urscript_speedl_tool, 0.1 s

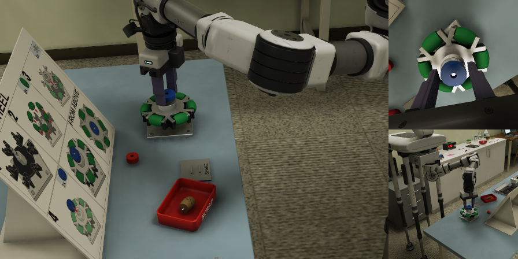R -106 725 1194, 1 100 0, 43 -1 90, 44. Base. Camera 810, -4 57 82, 100 6 0

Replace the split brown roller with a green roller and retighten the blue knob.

speedl(in_tool([0.000, 0.000, 0.000, -0.04, 0.01, -2.02]), a=5)
rq_move(154)
set_base([0.000, 0.000, 0.00])
